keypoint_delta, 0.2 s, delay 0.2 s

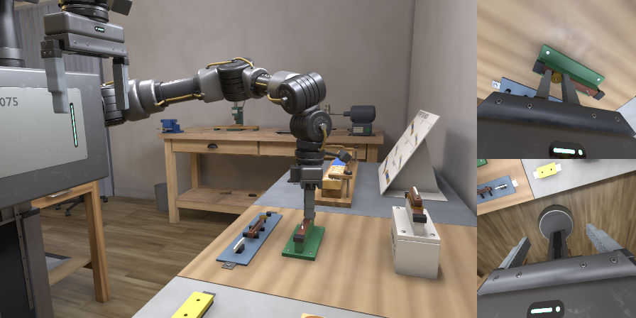R -223 5 520, 0 100 0, -38 0 -93, 110. L 162 277 759, 0 100 1, -12 1 -99, 21. Base. Camera 339, 0 19 98, 100 3 0

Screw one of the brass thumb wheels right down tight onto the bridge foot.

R500500500 L499500500490499508511500491 B500500500
